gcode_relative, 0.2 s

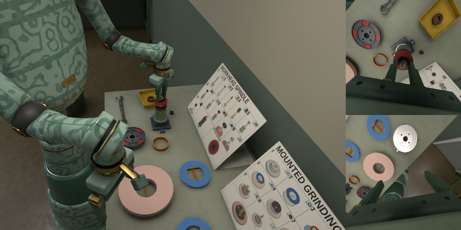R 469 -238 279, 0 0 -100, 0 -100 0, 110. L 344 296 176, 0 1 -100, 24 97 1, 28. Base. Camera 684 -469 811, -25 70 -67, 92 39 6

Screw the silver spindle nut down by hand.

T2 G91 G1 X0.0 Y0.4 Z-0.3 A-0.2 B-0.5 C25.0 S28.3
